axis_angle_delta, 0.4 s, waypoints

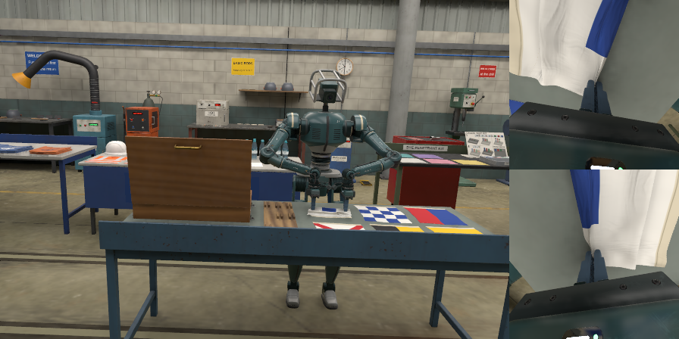R 356 -92 5, -1 0 -100, 100 0 -1, 3. L 364 97 4, 1 -1 -100, -100 1 -1, 2. Base. Camera 2496 -443 663, -98 0 -20, -1 100 3

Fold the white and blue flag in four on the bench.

right position: 0.5 -0.2 2.3; rotation: -0.97 0.13 -0.22 0.3; gripper: 0.4
left position: 0.5 0.1 2.5; rotation: 0.68 0.72 0.08 0.2; gripper: 0.5
base: 0.0 0.0 0.0
